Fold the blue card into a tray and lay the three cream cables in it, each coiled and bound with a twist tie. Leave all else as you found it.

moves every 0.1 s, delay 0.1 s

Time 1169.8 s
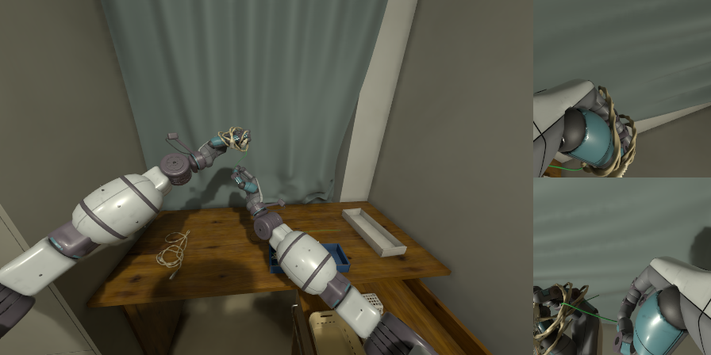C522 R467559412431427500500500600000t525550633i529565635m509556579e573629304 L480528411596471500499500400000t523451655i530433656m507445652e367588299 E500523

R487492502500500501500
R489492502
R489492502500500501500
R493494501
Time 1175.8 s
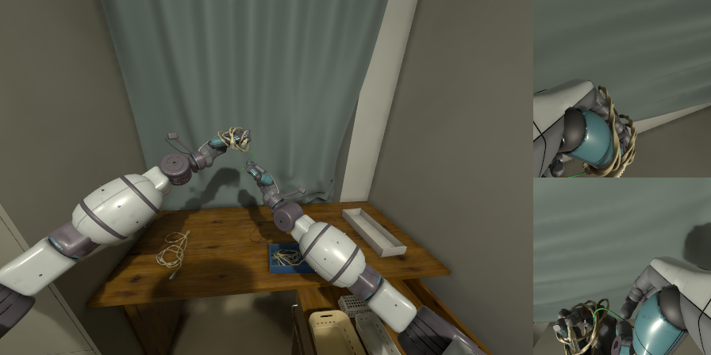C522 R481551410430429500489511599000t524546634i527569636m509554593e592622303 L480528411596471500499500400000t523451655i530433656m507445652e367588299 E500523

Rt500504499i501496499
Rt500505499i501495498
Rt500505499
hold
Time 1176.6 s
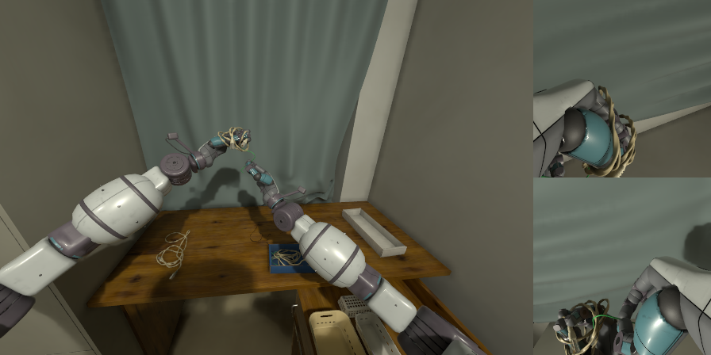C522 R481551410430429500489511599000t524551634i528565636m509554593e592622303 L480528411596471500499500400000t523451655i530433656m507445652e367588299 E500523

R505499495496495502500t501506496i501493496m500499496 L500500501500511500500
R505499494496495502500t502508496i502492496 L501501501500512500500
R505499494496495502500m500500496 L501500501500512500500
R504499493495495502500m500500496 L500500500500512500500
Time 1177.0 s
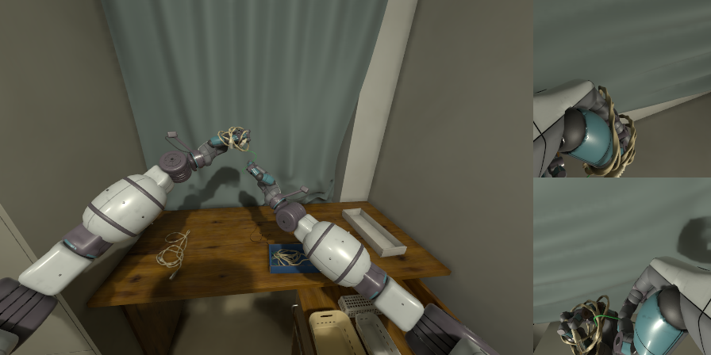C522 R482551408431427500484516597000t524551634i528565636m509554590e597620303 L480528410595471487487500401000t523451655i530433656m507445652e375594302 E500523

R504498494496495503500t501508496m500500496 L499499499501512500500e517502512
R504498495496495503500m500500496 L500499499501512500500
R503498495497494503500m500500496 L500499500500512500500
R503498496497494503500m500500496 L500500501500512500500
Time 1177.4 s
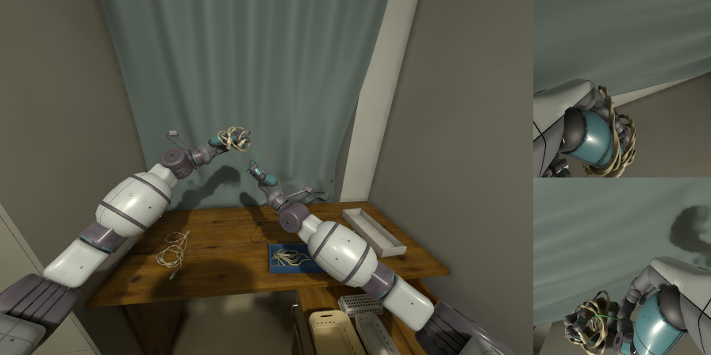C522 R484550406434425500477520595000t524551634i529565636m509554586e601617303 L480528410592471473472500404000t523451655i530433656m507445652e382596306 E500523

R504498496497495502500m500500496 L500500501500512500500
R503498496496495502500m500501497 L501501501500512500500
R503499497497496502500m500501498 L501500500500510500500
R502499498m500502498
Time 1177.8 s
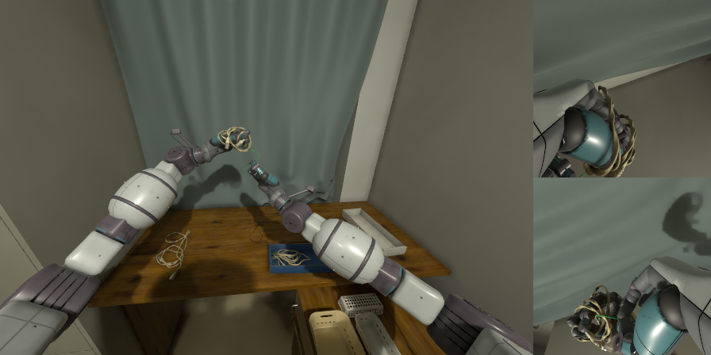C522 R486549404437422499468525591000t524551634i529565636m509554580e607611304 L480528409585471456454500411000t523451655i530433656m507445652e389595312 E500523

Rm500501499
hold
L499499500
hold
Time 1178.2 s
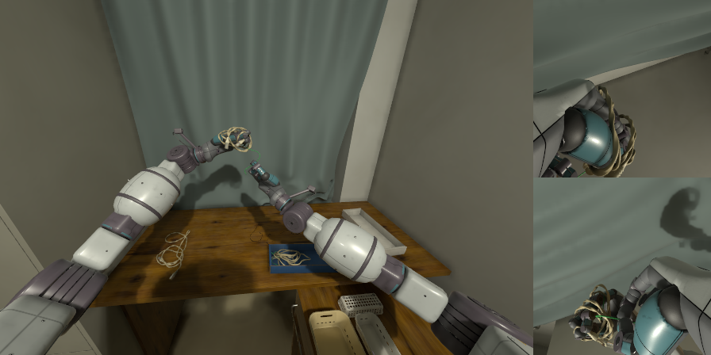C522 R486549403438421499466525591000t524551634i529565636m509556579e608610304 L480528409583471452450500414000t523451655i530433656m507445652e391594313 E500523

R500500500
L501500501
hold
hold
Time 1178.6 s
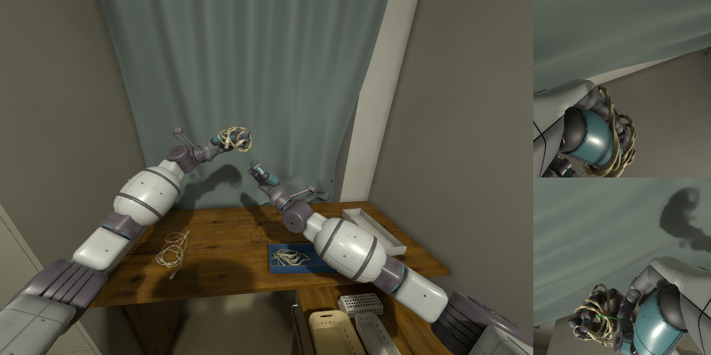C522 R486549403438421499466525591000t524551634i529565636m509556579e608610304 L480528409583471452450500414000t523451655i530433656m507445652e391594313 E500523

hold
R498499497499499501500 L500500500500503500500
R496499494498498501500 L500500500500506500500
R495498493498498502500 L501499500500507500500
R496498493498498502500 L501500500501507500500
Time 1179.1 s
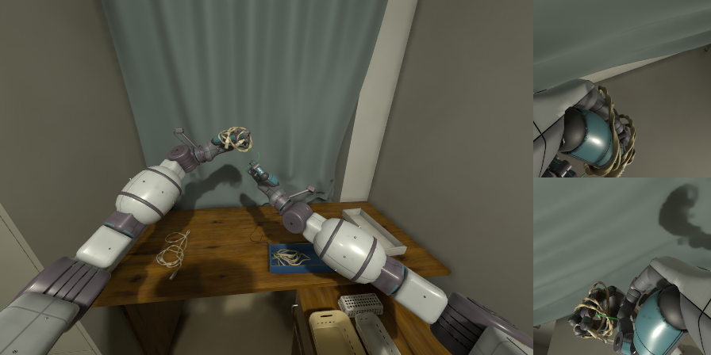C522 R485548402439421499464526590000t524551634i529565636m509556579e608610304 L480528409581470449446500416000t523451655i530433656m507445652e392593315 E500523

R496499493498498502500 L500500500501508500500e516497510
R496499493498498501500 L500500500500507500500
L501500500500505500500
R499498498
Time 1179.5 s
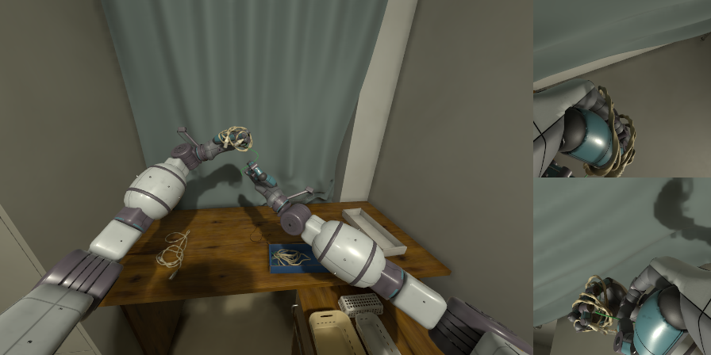C522 R484548399441419500461528588000t524551634i529565636m509556579e606613302 L480528408575471441438500422000t523451655i530433656m507445652e398591318 E500523

hold
hold
hold
R500500505499500498500 L500500500500497500500
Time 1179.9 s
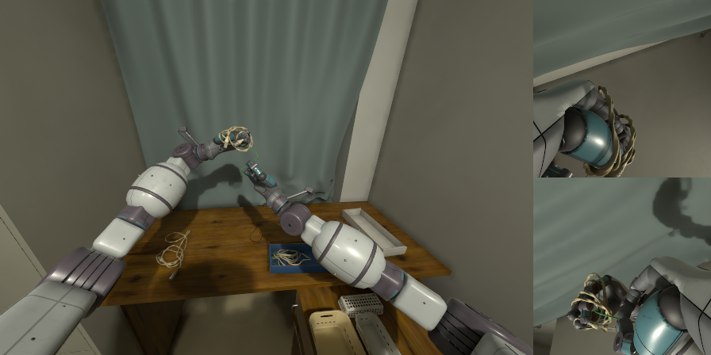C522 R483547399441419500461528588000t524551634i529565636m509556579e606613302 L480528408574471439436501423000t523451655i530433656m507445652e399590319 E500523

R500501509498500495500 L500500500500495500500
R500500510498500494500 L499500500500494500500
R499500509498500494500 L499500500500494500500
R498499508497501493500 L500500500500494500500
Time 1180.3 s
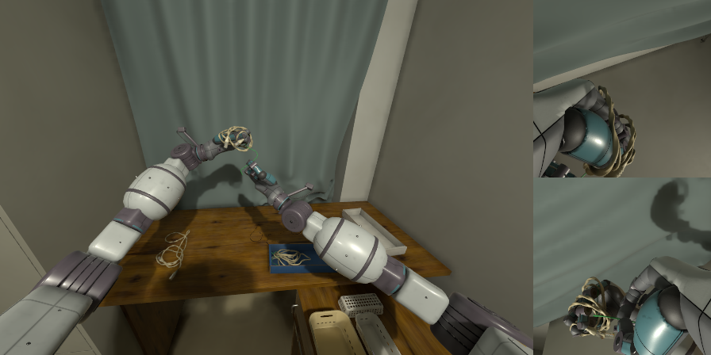C522 R483548401437422501463532587000t524551634i529565636m509556579e608610304 L480528409577471443441501419000t523451655i530433656m507445652e397592317 E500523

R498499506496501493500 L501500499499495500500
R497498502495502493500 L500500500499495500500
R497497500494503492500e476534489 L500500500500496500500
R496499499493503492500 L499500500500496500500
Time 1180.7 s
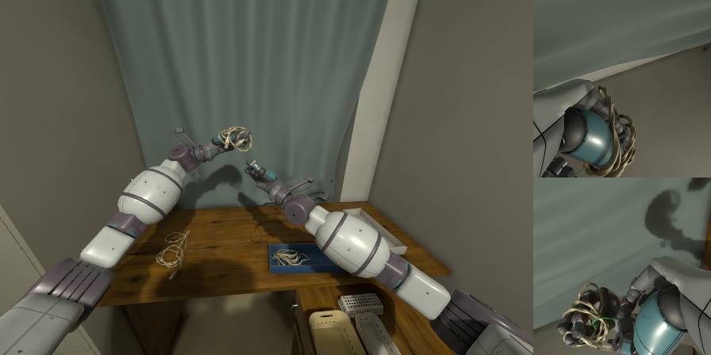C522 R482547404430429506467540586000t524551634i529565636m509556579e606611304 L480528409581470450447500415000t523451655i530433656m507445652e393594314 E500523

R496496499494503493500 L499499499500496500500
R496498499494504493500 L500500499500496500500
R496497499494504493500 L501501500500496500500
hold
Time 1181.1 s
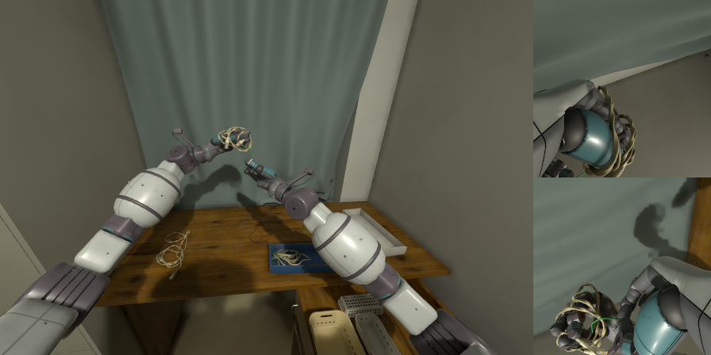C522 R480547404423439516476551583000t524551634i529565636m509556579e597622301 L480528409584471454452500412000t523451655i530433656m507445652e391596313 E500523

hold
hold
R500500501500500500500
hold
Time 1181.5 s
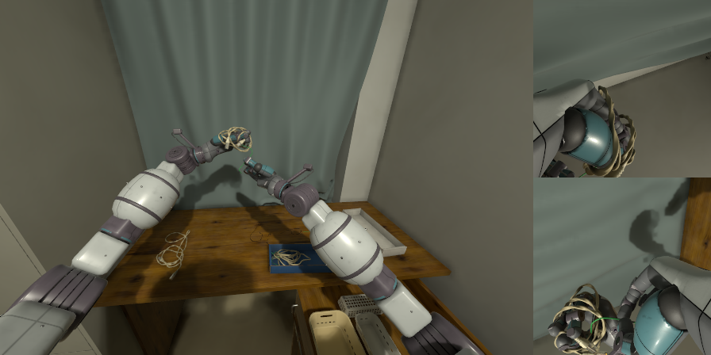C522 R479547404421442519480554581000t524551634i529565636m509556579e594624301 L480528409585471456454500411000t523451655i530433656m507445652e391596312 E500523

hold
R500500499
R501499501
R501497504
R500496506
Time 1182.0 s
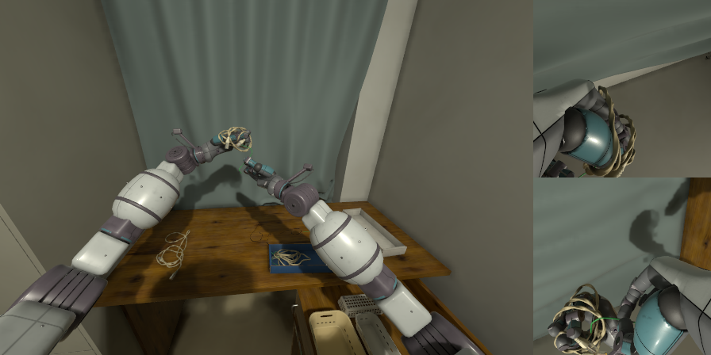C522 R479547405421442519480555581000t524551634i529565636m509556579e594623301 L480528409585471456454500411000t523451655i530433656m507445652e391596312 E500523

R499497507
R498498506
R498498506
R497499506
